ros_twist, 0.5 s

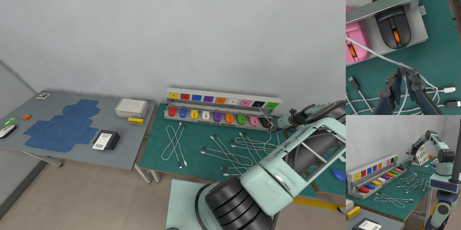R 534 -480 76, 24 0 -97, -6 -100 -1, 11. Base. Camera -3 146 771, 64 9 -76, 14 -99 0

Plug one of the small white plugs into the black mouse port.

twist: {linear: {x: 0.014, y: -0.003, z: -0.015}, angular: {x: -0.01, y: 0.00, z: 0.06}}
gripper: {position: 0.000}
cmd_vel: {linear: {x: 0.000, y: 0.000}, angular: {z: 0.000}}
